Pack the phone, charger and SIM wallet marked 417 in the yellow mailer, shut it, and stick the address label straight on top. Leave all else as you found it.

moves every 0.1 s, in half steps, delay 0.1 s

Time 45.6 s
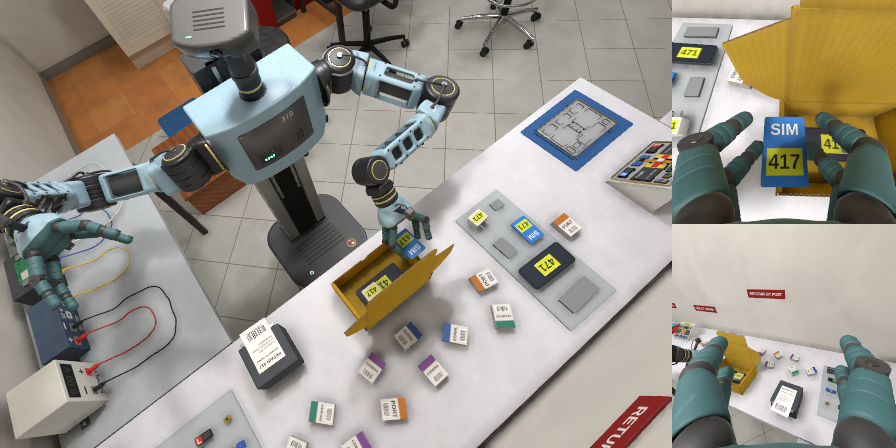C563 R381621294584519449448505415112t519434631i519566631m481566631r481434631e316671364 L515707330542573446421500438064t519540631i519460631m481470633r481532633e539678416

L454498462
L476498482
hold
hold
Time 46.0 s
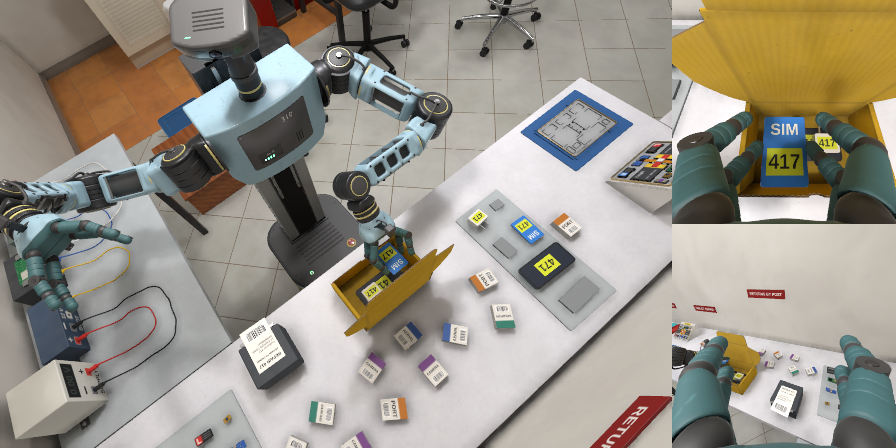C563 R381621294584519449448505415112t519434631i519566631m481566631r481434631e316671364 L508707323541573446420500440064t519540631i519460631m481470633r481532633e536678409

hold
hold
L505526497
L511552491
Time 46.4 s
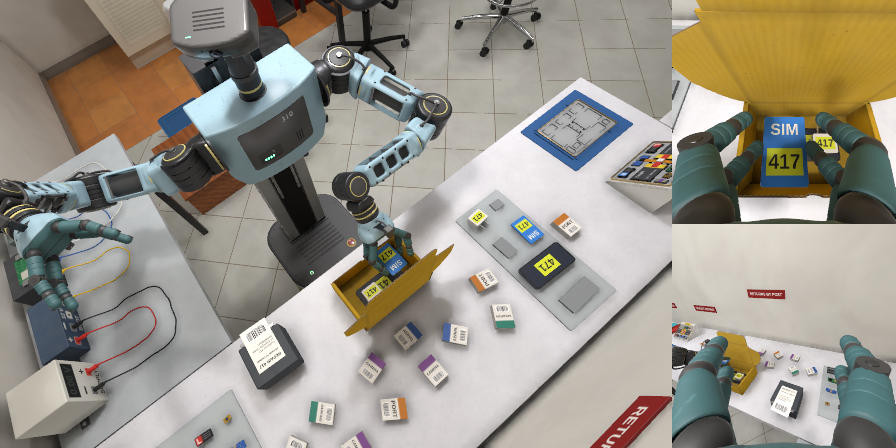C563 R381621294584519450448505415112t519434631i519566631m481566631r481434631e316671364 L507707323541573446420500440064t519540631i519460631m481470633r481532633e536678409

L516582488
L515596489
L511600494
L504596498
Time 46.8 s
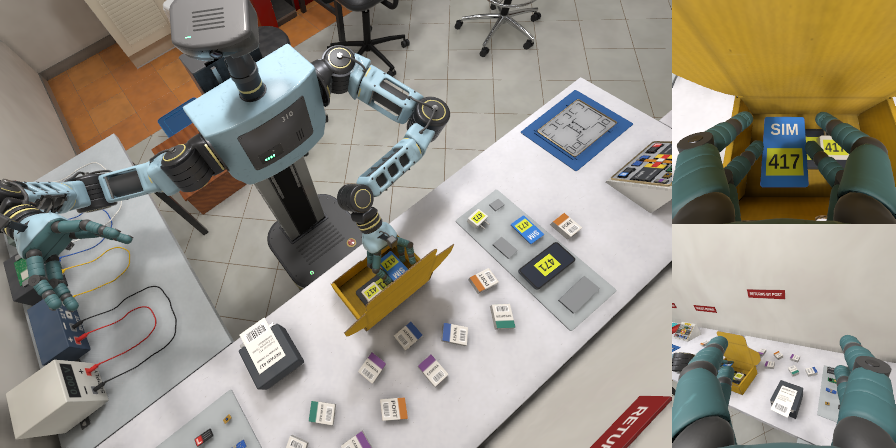C563 R381621294584519450448505415112t519434631i519566631m481566631r481434631e316671364 L510721321541573446420500440064t519540631i519460631m481470633r481532633e535683410

L501580501
L500562503
L500538503
hold
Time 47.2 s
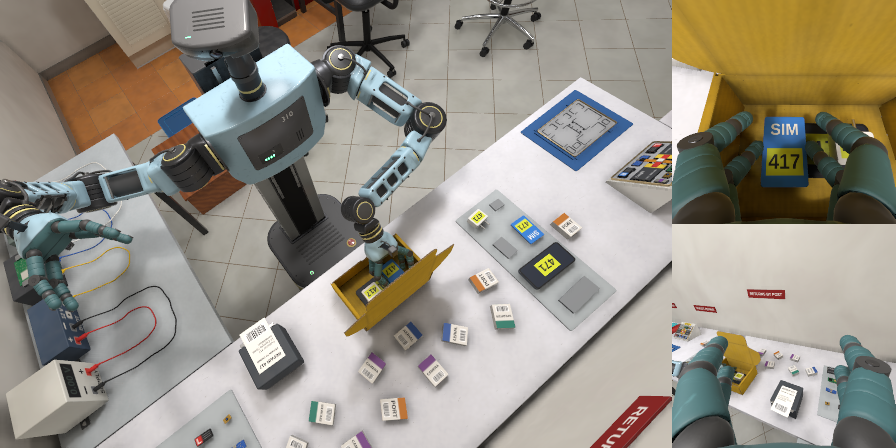C563 R381621294584519450448505415112t519434631i519566631m481566631r481434631e316671364 L510732321541573446420500440064t519540631i519460631m481470633r481532633e534688411

hold
hold
hold
Lm500510498r500491499
Lm500503500r500497500
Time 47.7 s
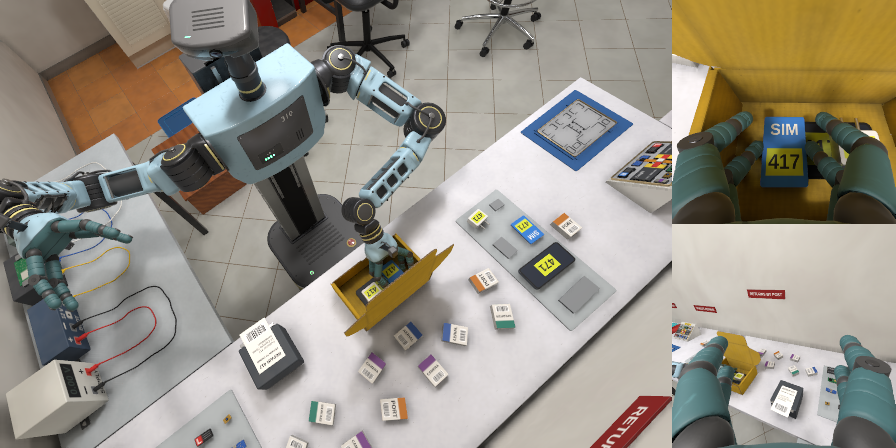C563 R381621294584519450448505415112t519434631i519566631m481566631r481434631e316671364 L510732321541573445420499440064t519540631i519460631m481469633r481531633e534688411

Lt500501500i500499500m500499500r500501500
L500500503t500504500i500496500m500497500r500504500
L500480503t500501500i500499500
L500456503t500498500i500501500
L500424503m500498500r500504500
L500406503m500492499r500507499
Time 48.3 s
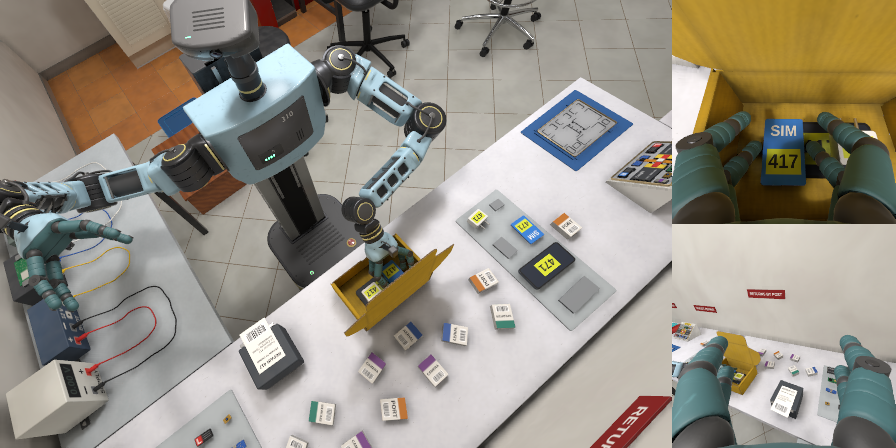C563 R382621294584519450448505415112t519434631i519566631m481566631r481434631e316671364 L510730320541573445420500440067t519541631i519459631m481467633r481534633e534687411

L499408504m500493499r500506499
L500422503m500495499r500503499
L500450503m500499499
L500472503
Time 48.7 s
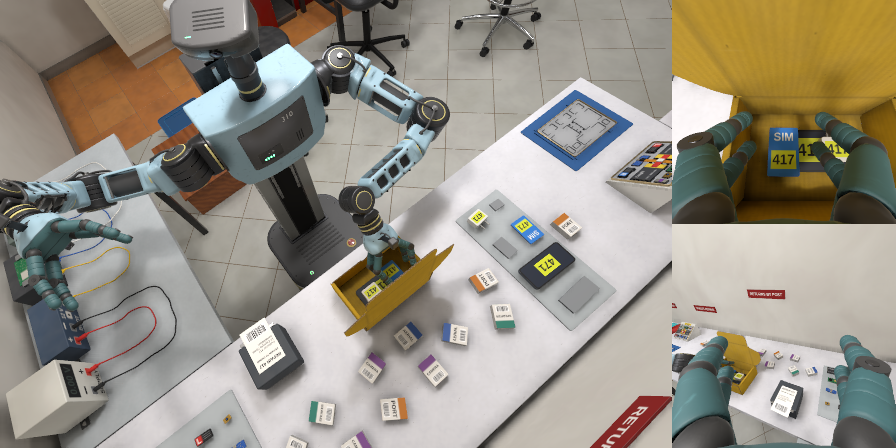C563 R381621294584519449448505415112t519434631i519566631m481566631r481434631e316671364 L510716321541573446420500440064t519539631i519460631m481460632r481540632e535681410

hold
hold
hold
hold
